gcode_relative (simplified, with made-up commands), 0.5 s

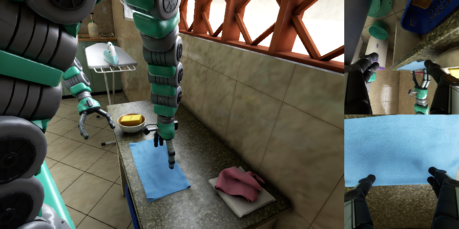R 503 -84 35, 0 1 -100, 33 95 1, 115, tips 0 -67 145, 12 65 147, -12 65 146. L 372 195 50, 1 -72 -69, 100 1 0, 99, tips 0 59 146, 12 -57 147, -12 -58 147. Camera 130 -509 511, 60 64 -48, 74 -67 4

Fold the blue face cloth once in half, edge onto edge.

T1 G91 G1 X-20.7 Y6.3 Z-17.3 A0.0 B0.0 C0.0 S114.6
T2 G91 G1 X0.0 Y0.0 Z0.0 A0.0 B0.0 C0.0 S100.0
